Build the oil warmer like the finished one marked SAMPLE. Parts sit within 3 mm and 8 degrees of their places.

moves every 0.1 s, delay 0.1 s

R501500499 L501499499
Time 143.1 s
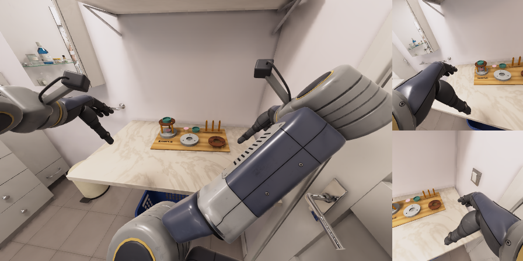C532 R541551334465582546571491570096t515488623i521606624m504606625r487607622l472604602e485560269 L435547336521587545538535415096t515512623i521394624m504394625r487393622l472396602e376560266

R501497499 L501497499
R501491499e500492500 L501491499e500492500
R501483498e500484500 L502482498e500484500
R501476498e501479501 L502476498e501478501
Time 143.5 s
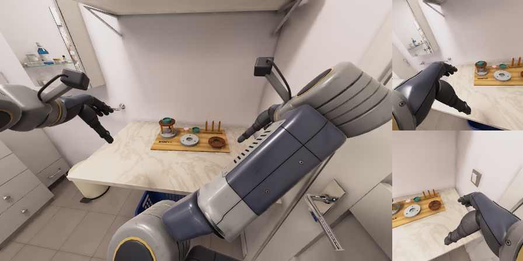C532 R541551334465582546571491570096t515488623i521606624m504606625r487607622l472604602e485560269 L435547336521587545538535414096t515512623i521394624m504394625r487393622l472396602e376560266

R502479498e501481501 L501479498e501481502
R502482499e500483501 L501481499e500484501
R501483499e500483500 L501482499e500484500
R501484499e500484500 L501483499e500484500
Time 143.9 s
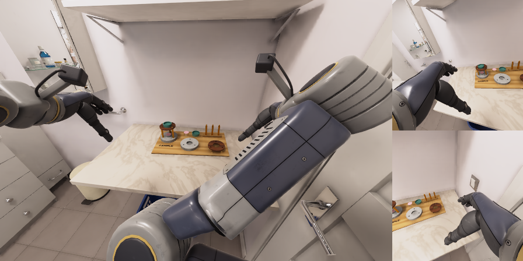C532 R541549334465582546571491570096t515488623i521606624m504606625r487607622l472604602e485558270 L435545336521587545538535414096t515512623i521394624m504394625r487393622l472396602e376558267

R501482499e500484500 L501482499e499483500
R501481499e500482500 L501481498e500482500
R501481498e500482500 L501481498e500482500
R501486498e499485499 L501485499e499485499
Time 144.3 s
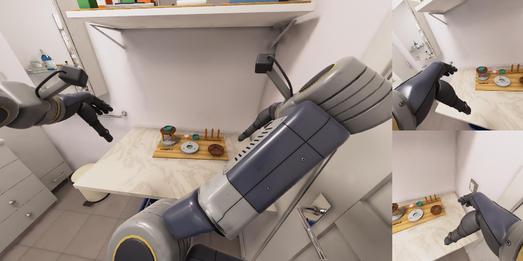C532 R541550334465582546571491570096t515488623i521606624m504606625r487607622l472604602e485559270 L435545336521587545538535414096t515512623i521394624m504394625r487393622l472396602e376559267

R501493499e499492499 L501492499e499491498
hold
hold
hold
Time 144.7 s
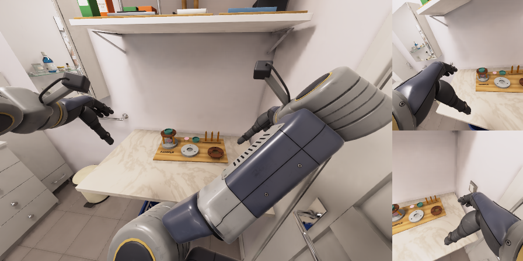C532 R541552334465582546571491570096t515488623i521606624m504606625r487607622l472604602e485560269 L435547336521587545538535415096t515512623i521394624m504394625r487393622l472396602e376560266

hold
hold
Re503508508
Re510516520
Re512520524
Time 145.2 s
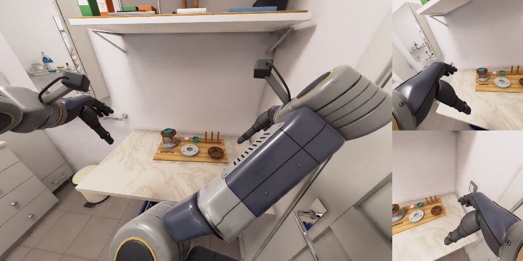C532 R540551334465582546571491570096t515488623i521606624m504606625r487607622l472604602e486563273 L435547336521587545538535414096t515512623i521394624m504394625r487393622l472396602e376560266

Re511517519
hold
hold
hold
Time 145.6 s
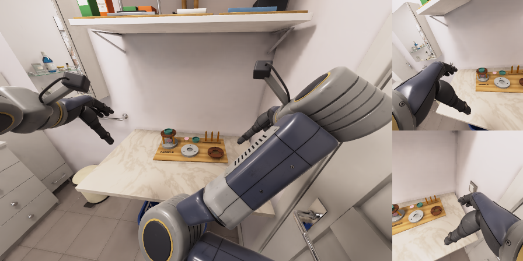C532 R541552334465582546571491570096t515488623i521606624m504606625r487607622l472604602e489568278 L435548336521587545538535414096t515512623i521394624m504394625r487393622l472396602e376560266

hold
hold
B501501500
B507505499
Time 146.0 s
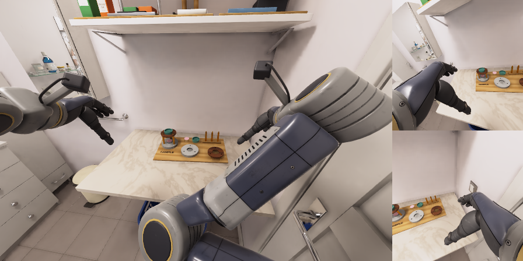C532 R540552334465582546571491570096t515488623i521606624m504606625r487607622l472604602e489568278 L435548336521587545538535414096t515512623i521394624m504394625r487393622l472396602e376560266

B516512498
B525520497
B533526496
B540531495
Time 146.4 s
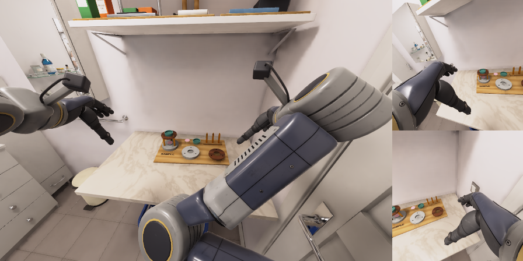C531 R540552335465581546571491570096t515488623i521606624m504606625r487607622l472604602e488568280 L434547336521587545538535415096t515512623i521394624m504394625r487393622l472396602e375560268

B545536495
B549539495
B551540494
B551540494
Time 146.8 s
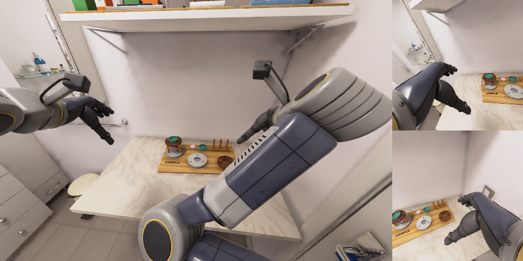C532 R540552334465582546571491570096t515488623i521606624m504606625r487607622l472604602e487568281 L434548336521587545538535414096t515512623i521394624m504394625r487393622l472396602e374560270

B550539494
B547536494
B543533495
B537529496
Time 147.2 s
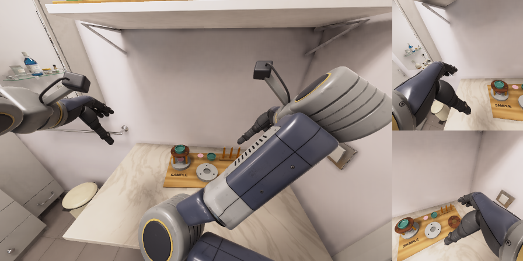C532 R541552334465582546571491570096t515488623i521606624m504606625r487607622l472604602e490568277 L435548336522587545538535414096t515512623i521394624m504394625r487393622l472396602e377560266

B529523496
B521516497
B512510499
hold
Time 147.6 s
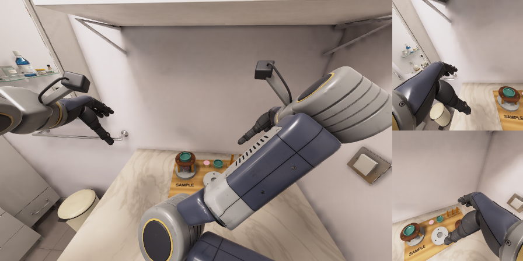C532 R541552333465582546571491570096t515488623i521606624m504606625r487607622l472604602e490567277 L435548335522587545538534414096t515512623i521394624m504394625r487393622l472396602e377560265

hold
hold
hold
hold
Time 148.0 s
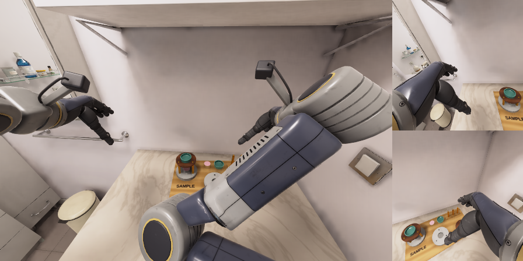C532 R541552334465581546571491570096t515488623i521606624m504606625r487607622l472604602e489567279 L435547336521587545538535415096t515512623i521394624m504394625r487393622l472396602e376560267

hold
hold
hold
hold
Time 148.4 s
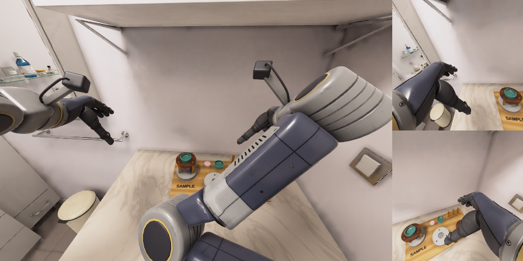C532 R540552334465582546571491570096t515488623i521606624m504606625r487607622l472604602e489568278 L435548336522587545538535414096t515512623i521394624m504394625r487393622l472396602e376560266

hold
hold
Ri501500500r500495501
Rm501500500r500472499l501485506
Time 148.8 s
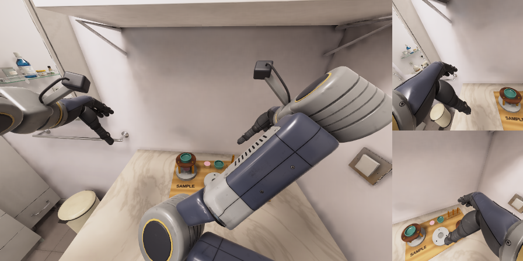C532 R540552334465582546571491570096t515488623i521606624m504606625r487607622l472604602e489568278 L435548336521587545538535414096t515512623i521394624m504394625r487393622l472396602e376560266

Ri502500500m502500500r501440477l505454502
Rr502442452l507437477
Rr505467448l506453454
Rr503492468l504482458
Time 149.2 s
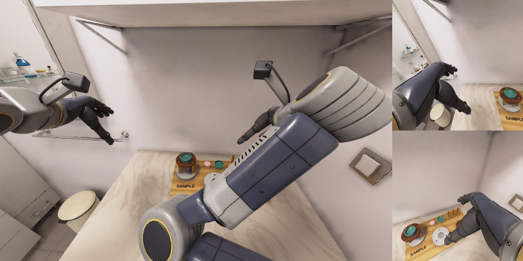C532 R540552334465582546571491570096t515488623i523605624m506606625r488548599l474557603e489568278 L435548336521587545538535414096t515512623i521394624m504394625r487393622l472396602e376560266

Rr500499492l500499479
Rr500500498l501500496
Rr499500498l501500497
R502497500501500499500
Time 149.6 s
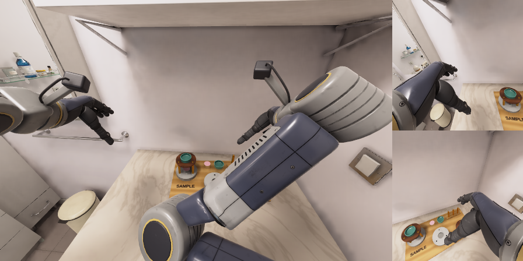C532 R540552334465582546571491570096t515488623i523606624m506606625r490540569l479538562e489568278 L435548336521587545538535414096t515512623i521394624m504394625r487393622l472396602e376560266

R504492502504499498500l500501498e503502505
R506485505507499496500e507503510
R508479507509499494500e512505516
R508473508511498491500e514506518
